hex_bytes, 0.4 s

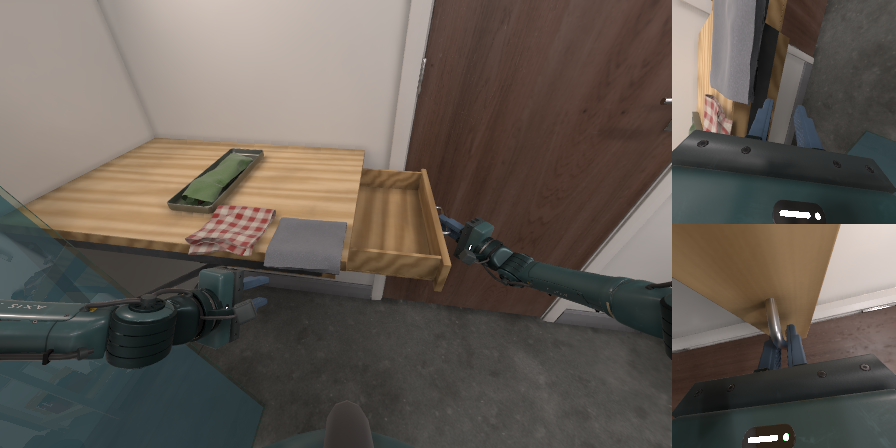R 290 437 571, -54 -1 84, 1 -100 0, 10. L -143 406 314, 39 57 72, -9 80 -59, 31. Base. Head 2 38. Camera 1181, 0 61 79, 100 0 0

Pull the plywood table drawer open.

7A28017AF800800800FFF800800800800800800B8E800800800800800
